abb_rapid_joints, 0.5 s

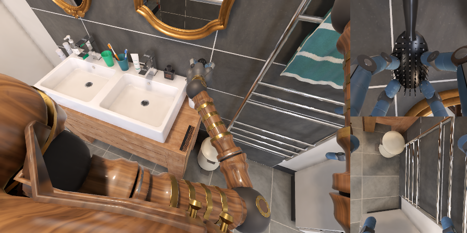R joints -14 109 100 126 92 101 109, 520 -452 442, 35 40 -85, 78 -63 2, 195, tips 0 -110 179, 109 0 179, 0 109 179, -109 0 179. L joints -81 62 102 120 -15 -42 -99, 773 141 351, 90 14 -41, -39 69 -61, 54, tips 0 41 178, 31 -4 182, 1 -33 177, -39 3 178. Torso joints 506. Camera 102 22 927, 50 20 -84, 37 -93 0
T_ROB_R: MoveAbsJ [-14.1,108.9,100.2,126.1,92.3,100.9,109.2], vmax, fine, tool0;
T_ROB_R: g_MoveTo 195.4;
T_ROB_R: Set_thumb [0.0,-109.6,178.9];
T_ROB_R: Set_index [109.4,0.0,179.0];
T_ROB_R: Set_middle [0.0,109.4,179.0];
T_ROB_R: Set_ring [-109.4,0.0,179.0];
T_ROB_L: MoveAbsJ [-81.5,62.0,101.8,120.5,-14.7,-42.3,-99.1], vmax, fine, tool0;
T_ROB_L: g_MoveTo 54.3;
T_ROB_L: Set_thumb [0.0,40.7,178.2];
T_ROB_L: Set_index [30.6,-3.9,181.7];
T_ROB_L: Set_middle [1.2,-33.3,177.2];
T_ROB_L: Set_ring [-38.8,2.6,178.0];
Set_torso [506.1];

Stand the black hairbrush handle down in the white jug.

T_ROB_R: MoveAbsJ [-14.0,108.8,100.2,126.1,92.3,100.9,109.2], vmax, fine, tool0;
T_ROB_L: MoveAbsJ [-84.2,48.8,103.7,111.1,2.3,-27.1,-97.3], vmax, fine, tool0;
T_ROB_L: g_MoveTo 39.8;
T_ROB_L: Set_thumb [0.0,23.8,171.3];
T_ROB_L: Set_index [-1.4,10.1,163.7];
T_ROB_L: Set_middle [-5.8,-13.3,168.2];
T_ROB_L: Set_ring [-14.8,-7.4,168.0];
